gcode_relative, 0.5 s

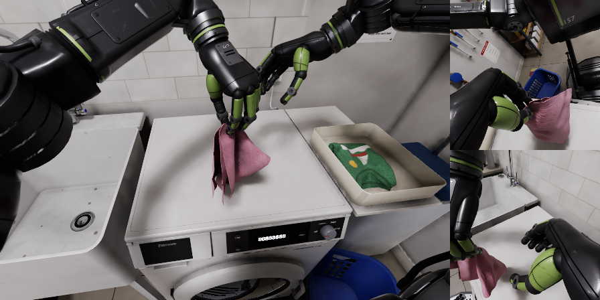R 448 -247 1127, -26 51 -82, 89 45 0, 54, tips 15 12 124, 21 82 125, 4 82 125, -13 82 122, -28 85 109. L 388 -130 1106, 0 0 -100, 90 45 0, 0, tips 15 -41 123, 22 -55 125, 4 -56 124, -12 -51 122, -28 -53 109. Base. Head -18 42. Camera 102 -29 1317, 71 -23 -67, -31 -95 0

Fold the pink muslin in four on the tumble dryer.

T1 G91 G1 X3.4 Y-0.8 Z-2.2 A0.1 B0.1 C-0.5 S54.7
T2 G91 G1 X-0.6 Y2.5 Z1.0 A0.1 B0.1 C3.0 S0.0
